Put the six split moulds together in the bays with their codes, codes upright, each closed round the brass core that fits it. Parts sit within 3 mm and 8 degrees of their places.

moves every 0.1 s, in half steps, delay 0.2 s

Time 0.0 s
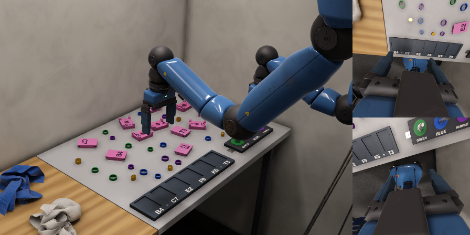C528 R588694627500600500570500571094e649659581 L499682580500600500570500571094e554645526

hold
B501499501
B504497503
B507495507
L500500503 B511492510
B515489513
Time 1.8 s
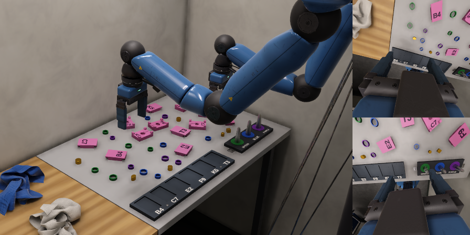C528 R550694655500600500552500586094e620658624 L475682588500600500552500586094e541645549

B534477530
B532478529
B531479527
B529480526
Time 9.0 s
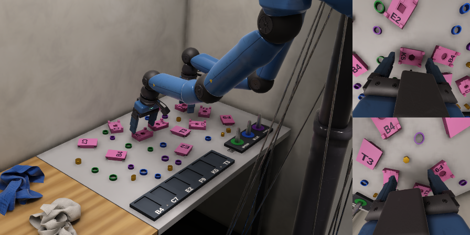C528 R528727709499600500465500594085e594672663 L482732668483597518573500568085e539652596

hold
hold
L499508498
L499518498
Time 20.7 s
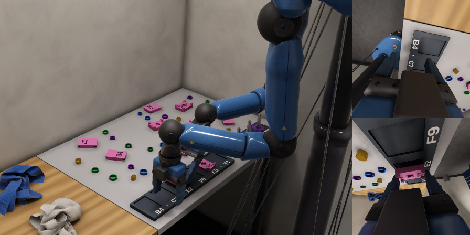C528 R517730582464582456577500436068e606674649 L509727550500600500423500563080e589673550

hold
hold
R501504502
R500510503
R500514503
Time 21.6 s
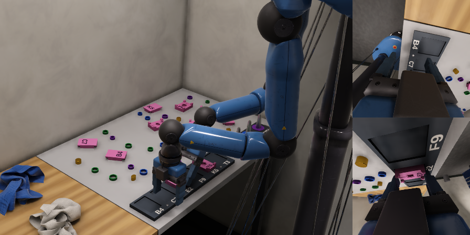C528 R517734583464582456577500437068e606674649 L509727550500600500423500563080e589673549

hold
hold
R500500500500500500505
hold
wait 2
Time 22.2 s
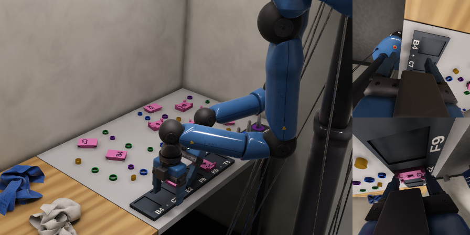C528 R517735583464582456577500437068e606674649 L509727550500600500423500563080e589673549

hold
hold
R500498500500500500506
hold
R500500500
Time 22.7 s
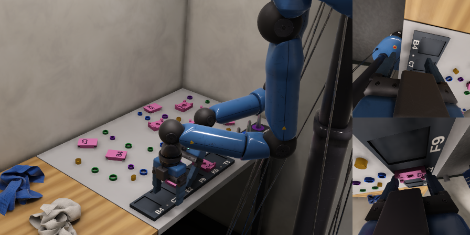C528 R517735583464582456577500437079e606674649 L509727550500600500423500563080e589673549

hold
R500490500 L501500504500502500505
R500474500 L503502513500506500500
R505468512500494500500 L506504526498514501500
R511468535503484497500 L510504544498522501500
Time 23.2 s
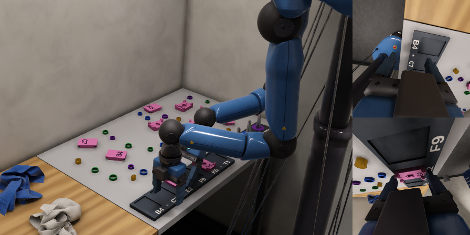C528 R517734582464582456577500437079e606674649 L509727550500600500423500564080e589673549

R518476563506474495505 L515502565498532501500
R527488587511462494500 L518502589498544504500
R531498604513454494500 L521500604497554505500
R534502617513450494500 L525500616498560504500
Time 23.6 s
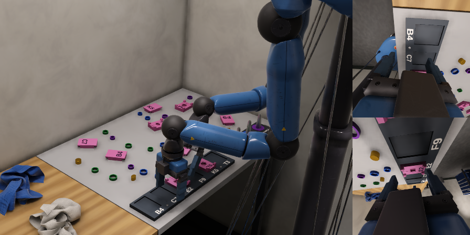C528 R520727592472584454586500449079e610674652 L512728562499600498438501578085e590673545

R535502624515446496500 L526500623499564506500
R534502627517446496500 L526500626499564506500
R533502626517446496500 L526500626501564504500
R533502628517446499500 L527498628504564505500
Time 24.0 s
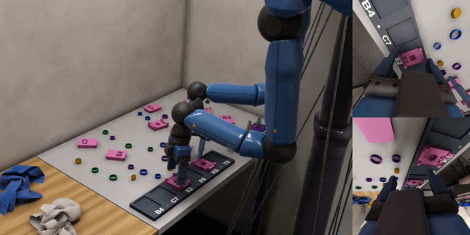C528 R526727615490589455598501480084e611674652 L516728584494600497473501596085e586673542

R531504630518446500500 L527498628504564505500
R533504628518446503500 L527498628504564505500
R531502630517446504500 L526498629504564505500
R530500631517446504500 L527500628504564505500
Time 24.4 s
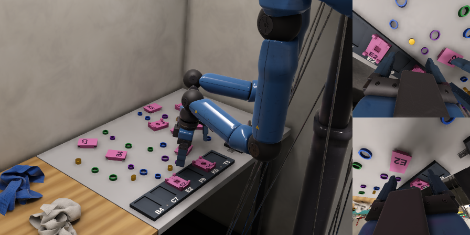C528 R534728646508594468597501525084e608674652 L522728615489599502527501596085e574674551

R530502631518446506500 L528500629507564505500
R530502631516446507500 L528498629507564505500
R527502631513446510500 L528496629505564503500
R527500631513444513500 L528496629507566502500
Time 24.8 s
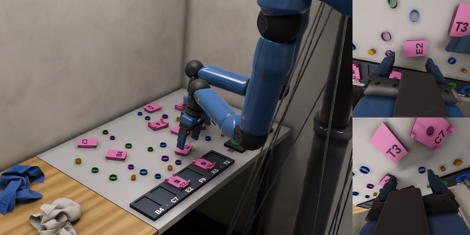C528 R540728674513598482579501562084e606674654 L528728643488599511569500573085e568672567

R526500629513446513500 L528498629507564502500
R523502626513448513500 L529498626507562502500
R521504617510450512500 L527500615506558501500
R518506601506456511500 L523502600507550499500
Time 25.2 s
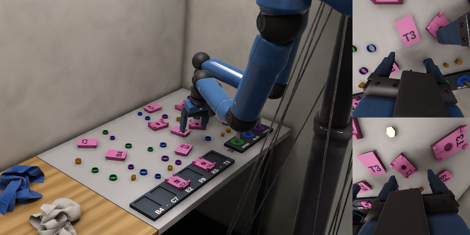C528 R545728699509599493552502585084e604674656 L534728668492598518593500537085e564667582

R515512578506468508500 L516506577507540499500
R509518549505480506500 L509514549504526499500
R505520525503488503500 L506516526503514500500
R500514510 L502512509
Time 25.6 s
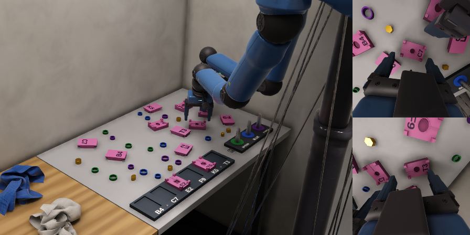C528 R549730722501600499521501598084e601673662 L539730691501597523600500498085e560655603

R498508501 L500508500500500500500
hold
hold
hold
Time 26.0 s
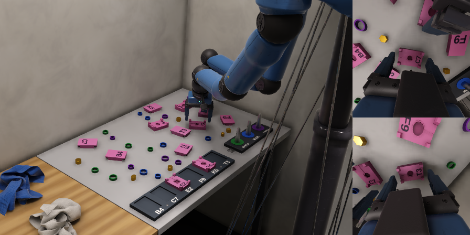C528 R549733724500600500517500598084e601673663 L540732693502597524600500494085e559653605

R500508500 L497508500
R500518497 L499516498
R500522497 L499520498
R499522498500500500490 L499522498500498500490
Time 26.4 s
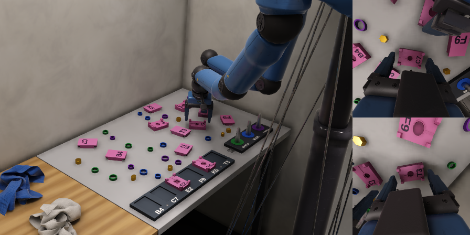C528 R549734724500600500518500598084e601673663 L539734693501597524600500494085e559653606

R498516501 L500516500
R500510500 L500510500
hold
hold
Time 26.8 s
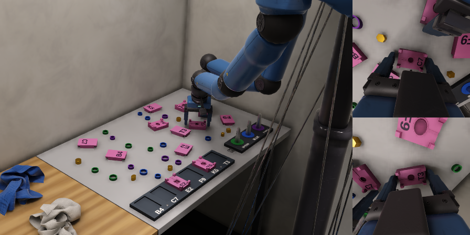C528 R549739723500600500518500598084e600673663 L539738693501597524600500495081e559651608

hold
L500500500500500500491
hold
R500500500500500500491
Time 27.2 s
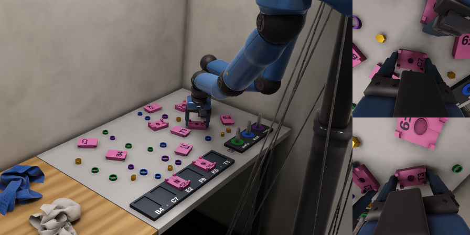C528 R549739723500600500518500598074e600673663 L539738693501597524600500495070e558651608

hold
hold
hold
hold
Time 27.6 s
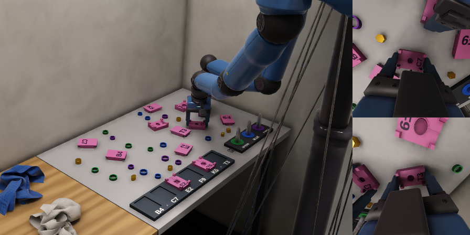C528 R549739723500600500518500598068e600673663 L539738693501597524600500495069e558651608

hold
R500490500 L500490500
R502480499 L502478499
R502466493500504500500 L498464491500502500500
R500454482500512500500 L495454478500504500500
R501454460500524500500 L487454449500508500500
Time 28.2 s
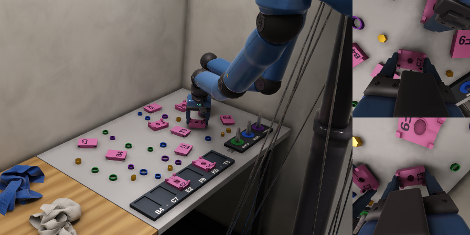C528 R549735723500600500519500598068e601673662 L539734693501597524600500494069e559654605

R502462439500536500500 L478464420500512500500
R503478422500548500500 L472480399500514500500
R503492412500554500500 L468492389500516500500
R503498409500554500500 L467500384500518500500
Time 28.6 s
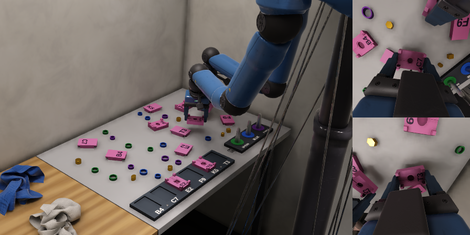C528 R550727711500600500544500590068e607674655 L535726677503597524599500487069e561664588

R503500412500556500500 L467502384500518500500
R503500412498556501500 L467502384500516500500
R503500412498556501500 L467502384500516500500
R505500411498556501500 L467502384497516500500
